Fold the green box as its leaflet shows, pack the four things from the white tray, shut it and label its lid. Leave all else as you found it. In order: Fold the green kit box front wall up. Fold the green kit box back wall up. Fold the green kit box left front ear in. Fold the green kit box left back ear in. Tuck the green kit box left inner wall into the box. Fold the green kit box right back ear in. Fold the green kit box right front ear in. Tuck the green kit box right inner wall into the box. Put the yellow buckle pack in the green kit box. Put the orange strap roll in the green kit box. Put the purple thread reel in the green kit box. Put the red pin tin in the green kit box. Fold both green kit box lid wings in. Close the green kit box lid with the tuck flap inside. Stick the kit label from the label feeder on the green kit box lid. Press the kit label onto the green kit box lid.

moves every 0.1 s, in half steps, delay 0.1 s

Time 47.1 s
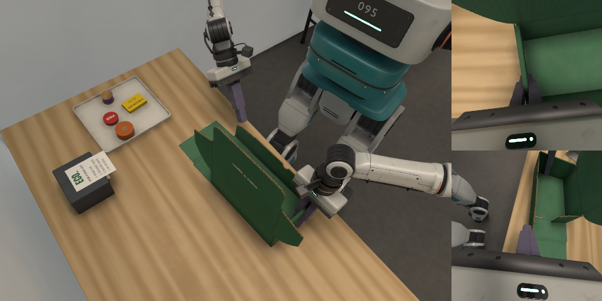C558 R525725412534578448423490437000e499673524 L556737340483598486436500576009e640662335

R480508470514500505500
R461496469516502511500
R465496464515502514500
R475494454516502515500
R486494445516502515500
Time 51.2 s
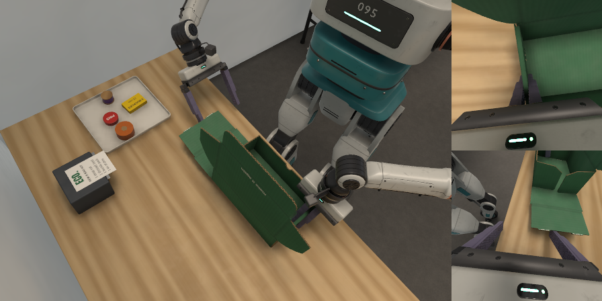C558 R505726427540577451423500436128e500666531 L556737340477597493436491576009e645662335

R513470478 L498500501492500493500
R518468471499500498490 L500500500491500494500
R527460462500498500500 L500500500492500493500
R533454455504498502500 L498500501494500495500
R540452447510500507500
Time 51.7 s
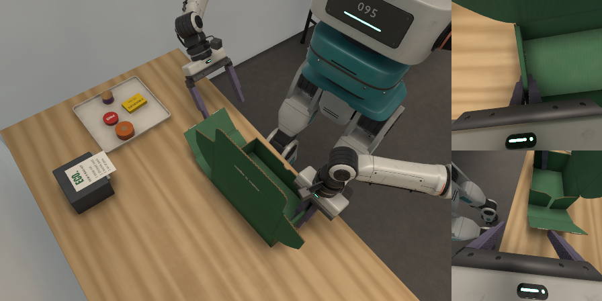C558 R510716418540578452423500436118e497670524 L556737340483598486435500576009e641662335

R543456447514500512500
R527472467509500508500
R509490488502500503500
hold
hold
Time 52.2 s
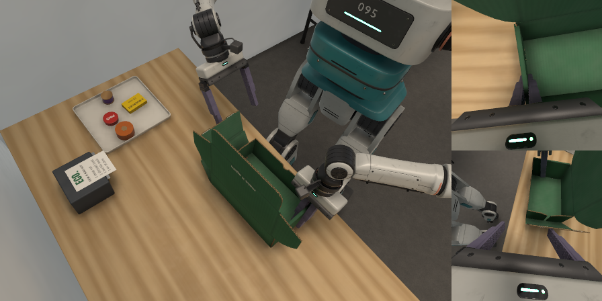C558 R516709411535584457423500437118e494674512 L556737340483598486436500576009e641662335

R516492478511490514492
R526484455523480530482 L500500500
R529482443524472542500
R528490444521466544491e487472344
R521500454518462544500e488444371
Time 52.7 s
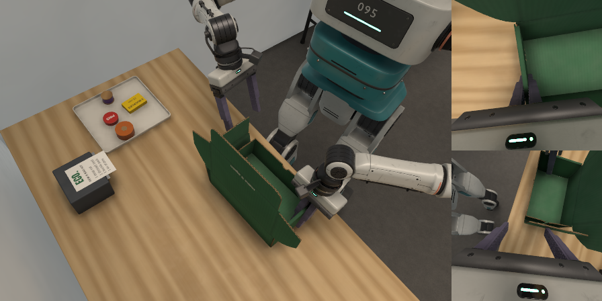C558 R521707402519595475435493425095e490673481 L556737340483598486436500576009e641662335

R512510463517460545495e488426398
R505516471513458543500e494426416
R502520473510454540500e505450431
R501528474506448531500
R501534474503442518500
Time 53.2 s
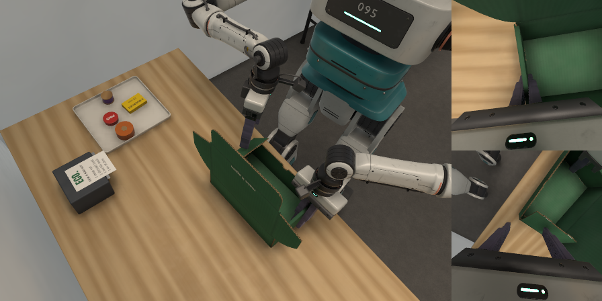C558 R523711392484598489479486403089e490658459 L556737340483598486436500576009e641662335

R497540477504438509500
R493544478508436507496
R489546478510436507500
R486544478512436509485
R483544481510438507500
